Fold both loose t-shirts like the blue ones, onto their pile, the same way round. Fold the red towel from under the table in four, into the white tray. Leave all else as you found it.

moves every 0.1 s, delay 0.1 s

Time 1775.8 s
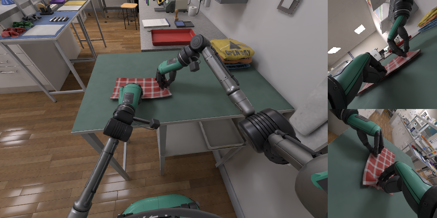C551 R506597366491600501401491511000t515546622i521558626m504555625r487552621l473554609e571574296 L480598352505571571495571429000t514454623i521449626m504450625r487453622l472451609e444604225 E492545

R505502499t500490503i500501500m500503501r500507500l500506500
R504502500500500499500t499484503i500506500m500508501r500509500l500507500
R503500500t500490502i500504500m500505501r500503500l500504500
R504500500499500499500t499484501i500508500m500510500r500507500l500508500
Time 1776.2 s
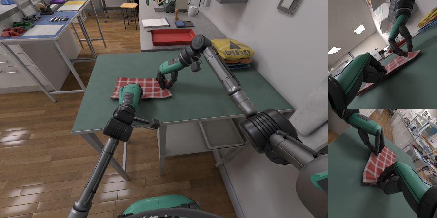C551 R508597366493600501401493510009t515537624i521561625m504561625r487561621l473562609e572574295 L480598352505571571495571429000t514454623i521449626m504450625r487453622l472451609e444604225 E492545

R504501500499500499500t500490501i500501500m500501500r500501500l500502500
R504501500t500485500i500505500m500505500r500506500l500506500
R504501499500500499500i500502500m500501500r500503500l500503500
R504500499t500483500i500507500m500507500r500508500l500508500 Lt504484493i499512495m500505498r500496500l500496500
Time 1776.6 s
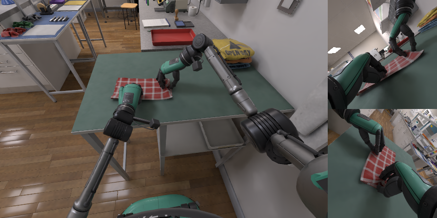C551 R509597366494600500401494511024t515527624i521566625m504566625r487566621l473568609e572574295 L480598352505571571495571429000t514454623i521449626m504450625r487453622l472451609e444604225 E492545

R504500499t500488500i500503500m500503500r500504500l500504500 Lt502493497i500506497m500502499
R504500500500500499500t500486500i500507500m500507500r500507500l500508500 Lt501502500i501501499m499499500r500497500
R503500500t500489500r500505500l500505500
Rt500492500
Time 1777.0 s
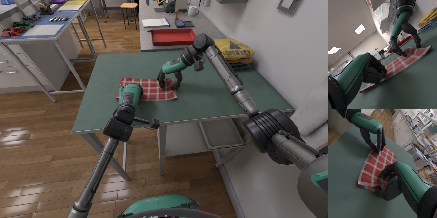C551 R511597366495600500401495511045t515513624i521573625m504573625r487573621l472576609e573574295 L480598352505571571495571429000t514456623i522448626m504449625r488449622l472447609e444604225 E492545

R501498500t500505501 Li499504499r500504500l500503500
R502492499t500509501 Lt502490496i499510497m501503499l500504500
R503485498500501500500t500509501 Lt503480491i498515494m501506497
R507478496500506502500t500505500 Lt504475488i497517493m501507497
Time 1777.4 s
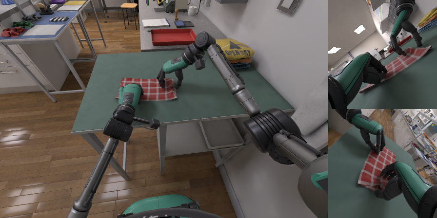C551 R512595365495600500401495511045t515515625i521575625m504575625r487576621l472578609e574574295 L480598352505571570495571429000t514456622i523450626m504450625r487452622l472450610e444604225 E492545

R509475495501510504500 Lt504477489
R507484497501507503500 Lt504481491i495511495
R502494499 Lt504482490i498512494r500498500l500499500
L500500500t503491495i500505498m501504498r500496500l500496500
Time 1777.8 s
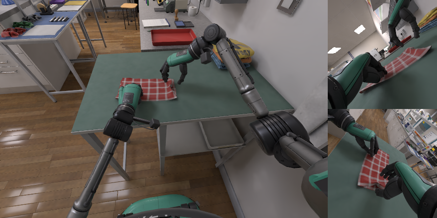C551 R514587364492600502403491521042t515518625i521575625m504575625r487576621l472578609e578574294 L479598352505571571495571429000t512451621i521454624m503449625r488453622l472451609e443604226 E492545

R499500500 Lt502499499i501500500m500502499
Lt501506501i502497501m500501500
Li501497501
R506497498500503501500t500502500i500499500m500499500r500497500l500497500 L501497500499501500500t500506501i501496502m500499501r500499500l500499500
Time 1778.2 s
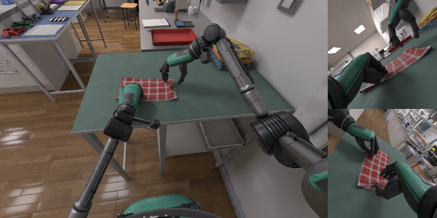C551 R514587364492600502402491520042t515518625i521575625m504575625r487576621l472578609e578574294 L480598352505571570495571429000t513453621i522452625m503449625r488449622l472447609e444604225 E492545

R516493496500508502500t500508499i500496500m500498500 L502493500497501500500t500511502i502491503m499493501r500494500l500494500e489499510
R524491495501510503500t500502500i500499500m500499500 L503489499495501501500t499518502i502488502m499489501r500490500l498490500e484498515
R527490494502511503500t500507499i500496500m500497500 L503488498494502501500t500516501i501486501m500488500r500493499l500492500e484496516
R527489494501512504500t500498500i500499500m500499500 L503488498495502500500t501509501i500489501r500491500l500493500e488496515
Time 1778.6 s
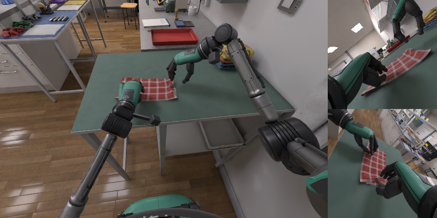C551 R522584362489599504406488531035t515523624i521573625m504574625r487573621l472575609e583576290 L481594351505574567494567426009t512466622i524444627m502441626r487442622l472440609e440603229 E492545

R526489493501512504500m500499500 L503489499495502500500i499493499l501495500
R526492492502512504500i500501500 L510491499492502501500t501501501i499495499m501498499l500495500e493495522
R528495490503513505500 L521493499487504502500t501505501i498494499m501495500r500494500l500493500e492490536
R529498488504514506500 L529495499483505503500m501495500e494486545
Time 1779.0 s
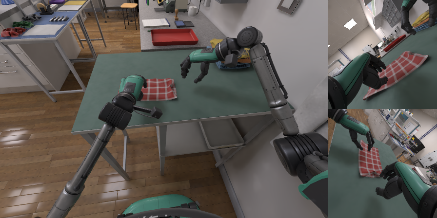C551 R535580359483598511416479550036t515521624i521572625m504572625r487573621l472575609e594580278 L486590351507583555489556418025t513473624i523433627m503434626r487434622l472432609e435600241 E492545

R529499488504515506500 L532496498482505503500t501503500i499497499e498482548
R529498488504515506500 L532496498483505503500e501478548
R528498487504515505500 L531497499483505503500t501500500i499501499m500500499e505475546
R521499490504512504500 L527499499484504503500e507476539
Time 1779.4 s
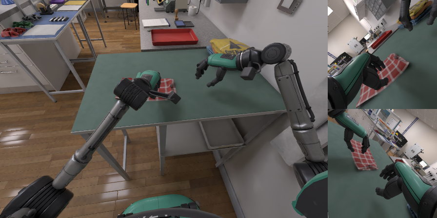C551 R547579354478595522432468566036t515521624i521572625m504572625r487573621l472575609e601585262 L499590349505595531481532407031t514476624i522430626m504430626r487430621l472428609e435591262 E492545

R510500495 L522502500488502502500e507480529
L518506501491500501500e505484522
L517507502492500501500e508487517
L513507502494500501500
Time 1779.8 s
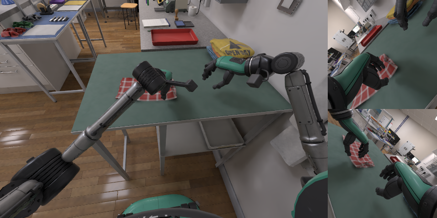C551 R550579352477594525436466569036t515521624i521572625m504572625r487573621l472575609e602587259 L508592349503599516479516403031t515476624i521431625m504430625r487430621l472428609e438583272 E492545

L506508501
L502511499
L499512499
L499508500
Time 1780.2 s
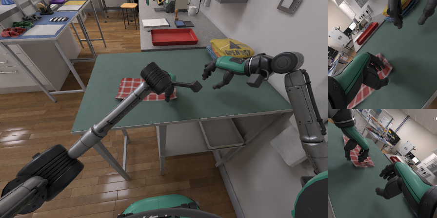C551 R550579352477594525436466569036t515521624i521572625m504572625r487573621l472575609e601587259 L510596349503599513479513403030t515476624i521431625m504430625r487430621l472428609e440584272 E492545

hold
L500501500
hold
hold
L500502499
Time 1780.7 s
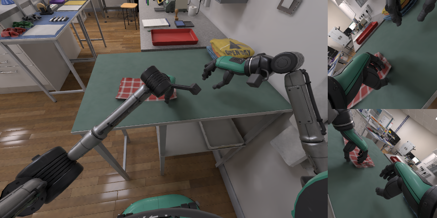C551 R550579352477594525436466569036t515521624i521572625m504572625r487573621l472575609e602586259 L510597349503599513479514403030t515476624i521431625m504430625r487430621l472428609e439584272 E492545

L500503499t500500501
hold
L500503500t501500501
hold
Lt501501500
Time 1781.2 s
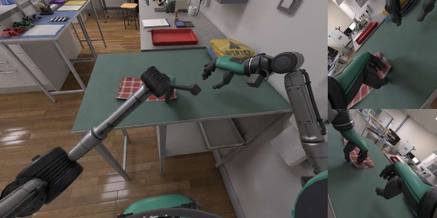C551 R550579353477594525436466569036t515521624i521572625m504572625r487573621l472575609e602587259 L510597349503599513479514403029t515475624i521431625m504430625r487430621l472428609e439585272 E492545

Lt501499500i500502500m500502500r500502500l500502500
L500504501t501496499m500501500
Lt501491498i500504499r500503500l500503500
L500504502t502485496i500506498m500503499
L500503503t502484496i500507498r500504500l500504500
Lt502482494i500509498m500505498
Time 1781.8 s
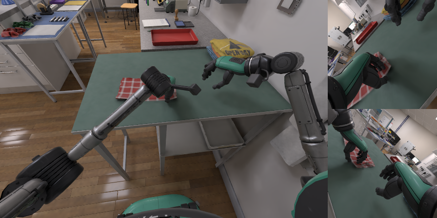C551 R550579353477594525436466569036t515521624i521572625m504572625r487573621l472575609e602587259 L510598349503599513479513403019t515468623i521436624m504432625r487433621l472431609e439585272 E492545

L501500501t502483494i500509498m500506499r500503500l500503500
L501499501i499507498m500506499r500503500l500503500
L500499501i499506498m500505499r500503500l500504500
L500500502t501493497i499508497m500504499r500504500l500504500
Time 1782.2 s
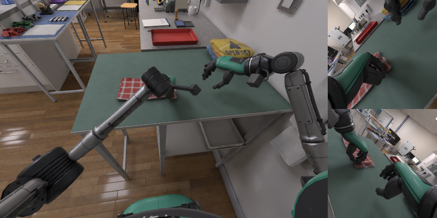C551 R550579352477594525436466569036t515521624i521572625m504572625r487573621l472575609e602586259 L510598350503599513479514403000t517451618i521442623m504439623r487437621l472435609e440585272 E492545

Lt501492497i500509498l500503500
L500500501t501491497m500503500r500503500l500503500
L500500501t501490496i500510497
L500500501t502489495i500511496m500504499r500503500l500503500
